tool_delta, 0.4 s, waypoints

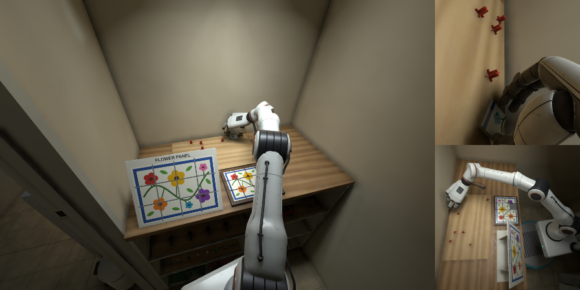R 109 621 901, 0 90 44, -98 -9 18, 48, tips 21 32 177, 34 101 178, 9 101 178, -14 57 94, -31 55 84. Base. Camera 1517, 0 62 78, 100 0 0

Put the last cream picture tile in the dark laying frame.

R500501500500500500475t500514500i500490500m500487500r500500500l500500500
